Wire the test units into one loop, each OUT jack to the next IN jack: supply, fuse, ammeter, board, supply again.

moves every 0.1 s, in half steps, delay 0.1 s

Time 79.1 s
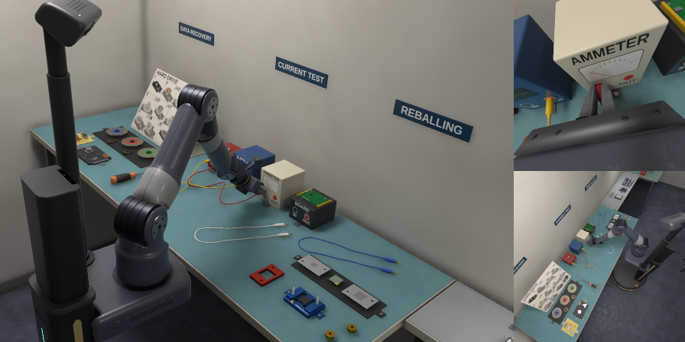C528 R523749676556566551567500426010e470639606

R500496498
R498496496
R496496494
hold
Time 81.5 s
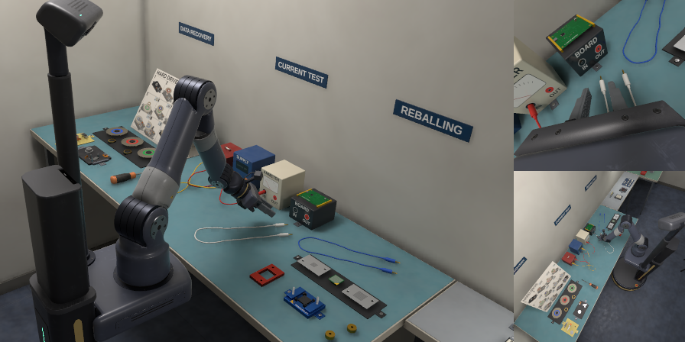C528 R530744635575564516521500402034e469630595

R512514499
R524530501500502500500
R530540504
R530538504500502500500
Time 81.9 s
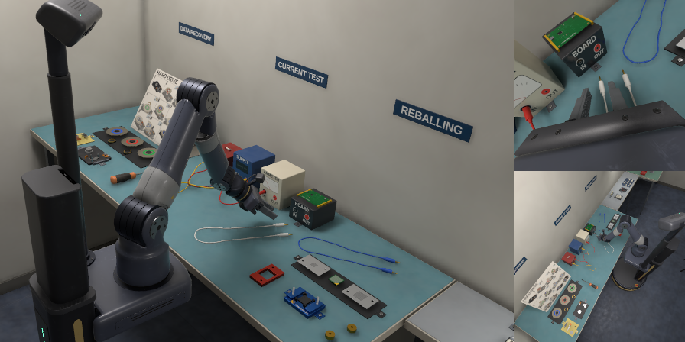C528 R533749635575564516520500402034e473634598

R526534503500502500500
R518528501
R512524501
R508522498
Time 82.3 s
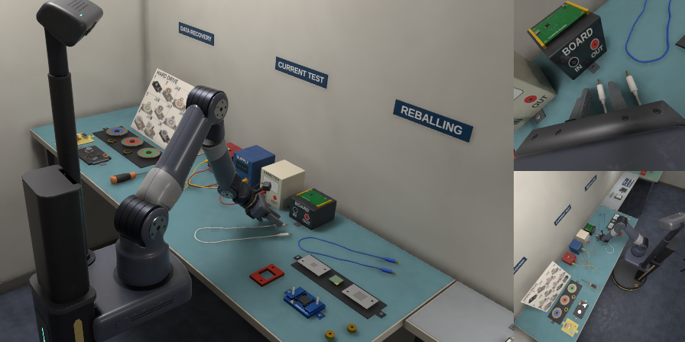C528 R538756636575564515519500402034e478640602

R504514500
hold
R500504498500500502465
hold
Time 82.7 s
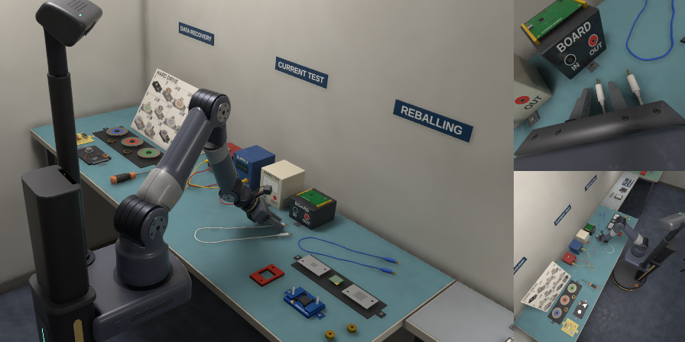C528 R539758636576564514519500402034e478641603

hold
hold
hold
hold
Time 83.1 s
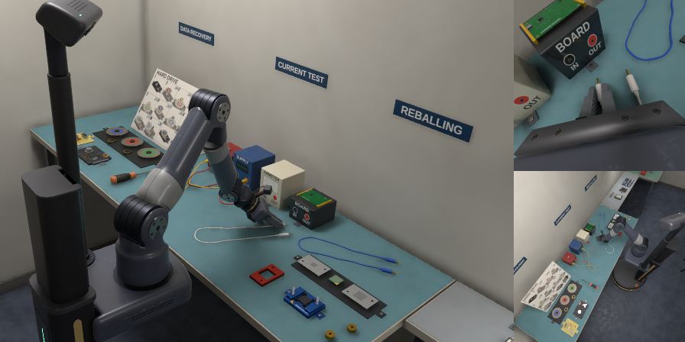C528 R539758636575564514519500402010e478641603

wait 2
R500478500
R498450502500498500500
R489436515502486498500
R476440537504468498500
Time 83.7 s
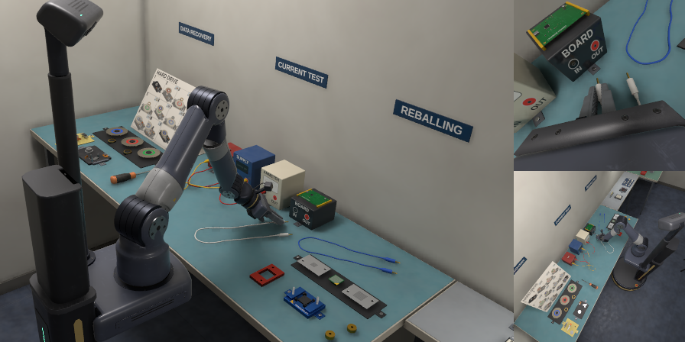C528 R539751637575564516521500402010e475635598

R461458562502452500500
R448474577500442502500
R442482575498444500500
R449484563498454500500
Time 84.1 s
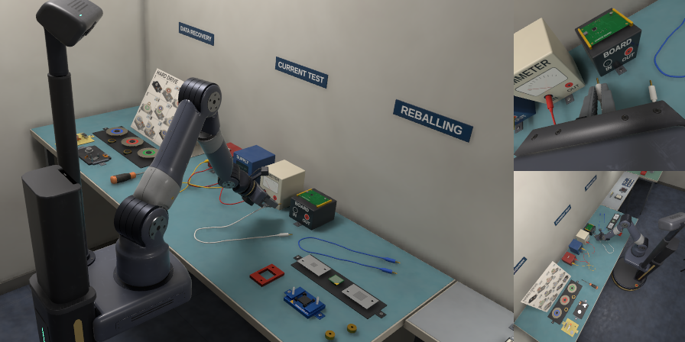C528 R529743651564564542554501416010e471630594

R478506545498474500500
R504528528
R509526515
hold
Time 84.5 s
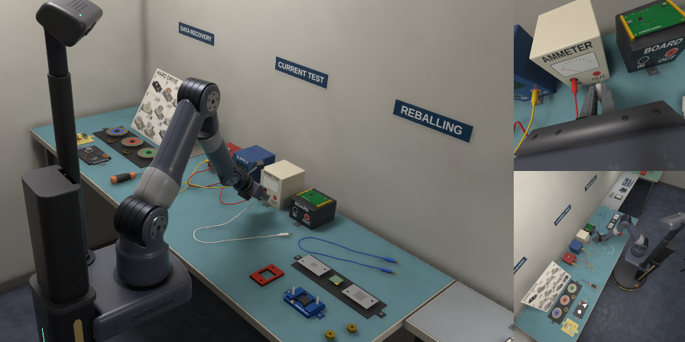C528 R526746660557565551567500426010e472633597

hold
hold
hold
R504508500502500500500
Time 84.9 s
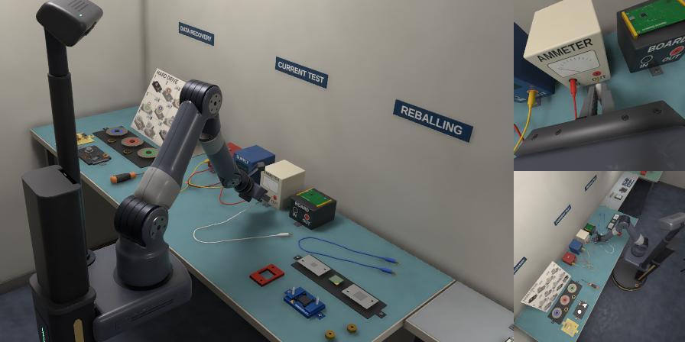C528 R526747660557565551567500426010e472633597

R510514505
R512510509
R512502509
R512500507
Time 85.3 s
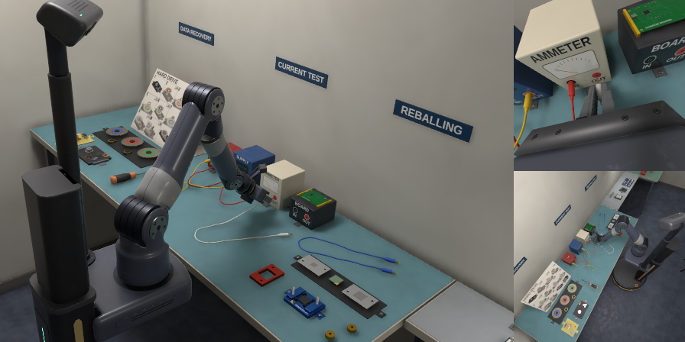C528 R528749662557564552567500426010e474636599

R512498507
R510498507
R510496507
R508496504
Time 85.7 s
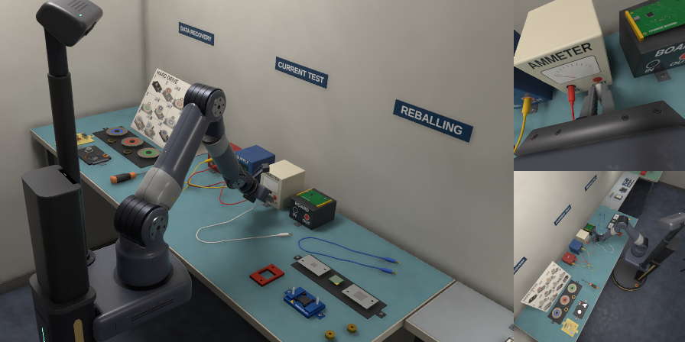C528 R530749664556565551567500426010e475637599

hold
hold
hold
R508496504
R514496509
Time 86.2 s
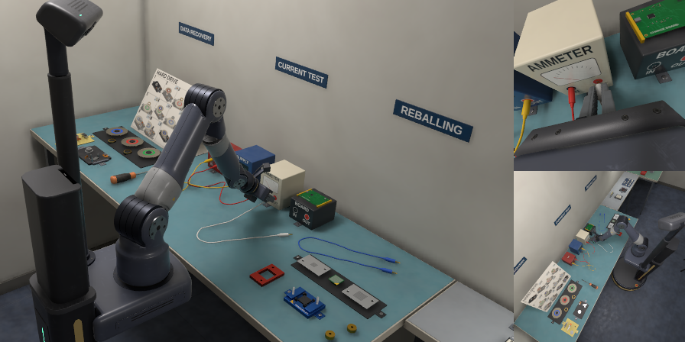C528 R530749664556565551567500426010e475637600

R515496511
R517496515
R515496513
hold
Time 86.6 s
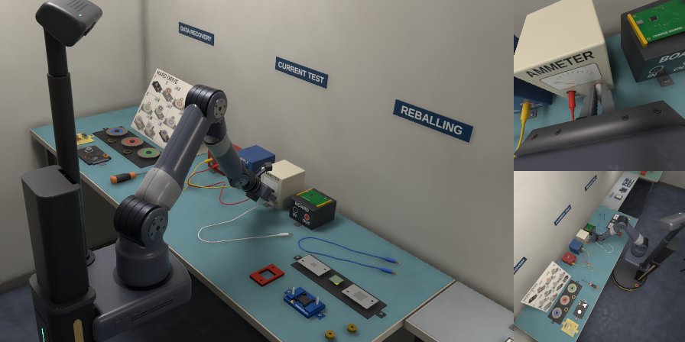C528 R532749665556565551567500426010e476638600

hold
R508496504
R504496502
R500496498
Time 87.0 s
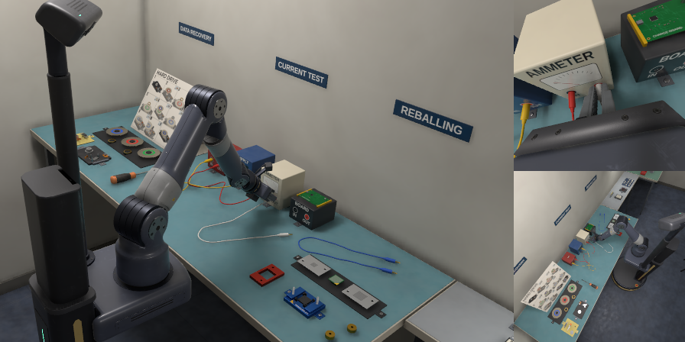C528 R532749665556565551567500426010e476637600

R496496496
hold
hold
R498498496500500500514
